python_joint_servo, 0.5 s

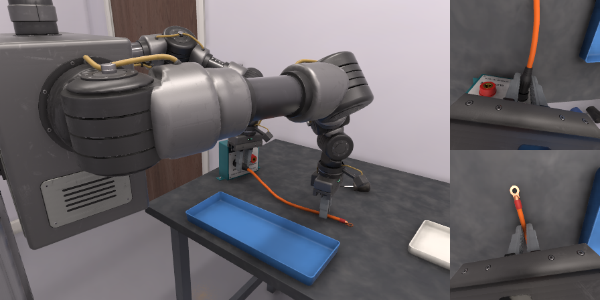R joints 92 8 -128 59 -57 21 -141, 640 -183 878, 0 1 -100, -96 -30 0, 8. L joints 97 3 -126 66 -64 22 61, 599 120 921, -7 5 -100, -99 8 7, 20. Torso joints 787. Base. Camera -48 -610 1378, 57 73 -38, 79 -62 -1
right.servo_j([1.607, 0.143, -2.241, 1.029, -0.990, 0.363, -2.461])
right.gripper.move(0.008)
left.servo_j([1.695, 0.044, -2.193, 1.157, -1.120, 0.393, 1.062])
left.gripper.move(0.020)
torso.move(0.787)
base.move(0.000, 0.000, 0.000)

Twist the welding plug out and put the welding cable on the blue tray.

right.servo_j([1.653, 0.121, -2.247, 0.972, -1.035, 0.431, -2.461])
right.gripper.move(0.007)
left.servo_j([1.716, 0.187, -2.138, 1.618, -1.001, -0.227, 1.352])
left.gripper.move(0.000)
